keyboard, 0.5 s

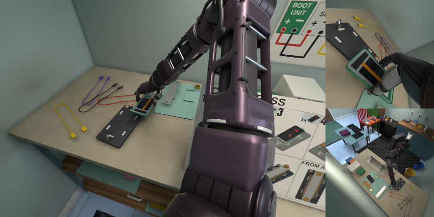R -70 430 487, 3 99 13, -93 -1 37, 67, tips 12 1 105, 20 81 106, 5 80 105, -8 35 47, -18 35 43. Base. Head -53 44. Camera 1364, 0 70 72, 100 0 0

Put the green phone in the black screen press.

> a92 f5 s50 i1 e1 x15 thumb -1 -1 1 ring 0 1 -1
